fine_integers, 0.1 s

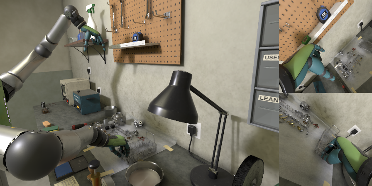R 574 -94 30, 24 8 -97, 93 27 25, 0, tips 16 39 124, 21 52 126, 5 52 126, -13 52 121, -27 58 109. L 543 224 536, 1 1 -100, -100 2 -1, 68, tips 15 11 123, 15 -101 125, 6 -44 75, -10 -40 66, -22 -39 60. Camera 418 -795 496, 35 91 -23, 93 -36 -4
57406,-9375,3028,17926,23878,3176,0,1559,3873,12409,2137,5202,12569,454,5196,12555,-1283,5242,12118,-2747,5808,10927,54256,22449,53560,-21904,22327,3,6840,1518,1099,12342,1511,-10117,12486,589,-4365,7462,-980,-4017,6603,-2154,-3880,5983

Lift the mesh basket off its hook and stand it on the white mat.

57411,-9472,3037,17916,23870,3182,21,1554,3762,12410,2135,5309,12574,455,5277,12533,-1283,5392,12118,-2747,5958,10927,56308,22323,50085,-20605,22832,64,6246,1510,731,12498,1509,-9690,12568,594,-4344,7463,-984,-4007,6681,-2134,-3880,5967
